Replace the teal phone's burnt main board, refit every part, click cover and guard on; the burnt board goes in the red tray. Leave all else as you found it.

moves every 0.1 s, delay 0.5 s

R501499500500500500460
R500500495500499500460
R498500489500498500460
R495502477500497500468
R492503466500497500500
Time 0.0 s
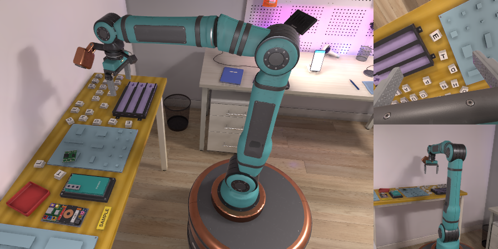C542 R437651472500600500468500405110

R490506454500497500500
R487507444500497500500
R486509438500497500500
R485509435500497501500
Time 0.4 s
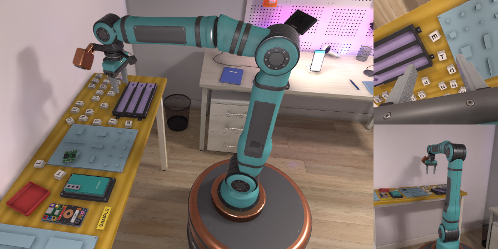C542 R436651471500600500469500405051

R485510435499497501500
R485510434499496501500
R485511434499496500500
R484511434
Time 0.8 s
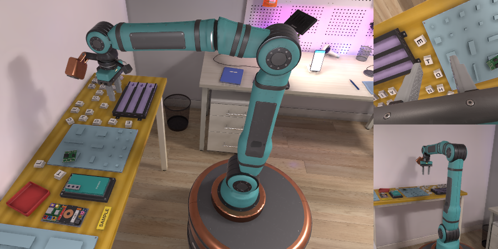C542 R433653456501600501472501404044

R484512435499497500500
R484513435499497500500
R485514436499496500500
R485515436
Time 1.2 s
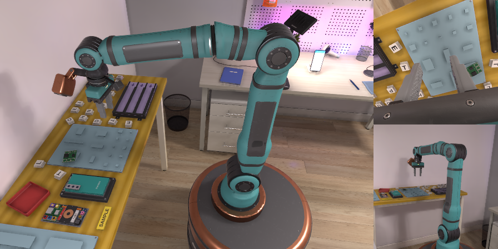C542 R428657436500600501476501403044

R485518436499497501500
R485520437499497501500
R487522442499496501500
R489523451499496500500
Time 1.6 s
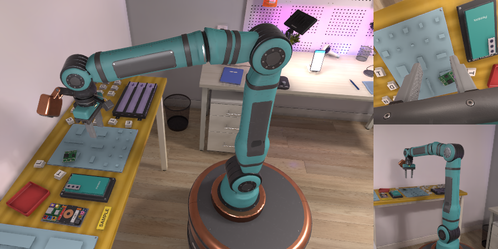C542 R423661415500600501479501402044

R492522464499497500500
R495520477500497500500
R498515488
R500508495500498500500
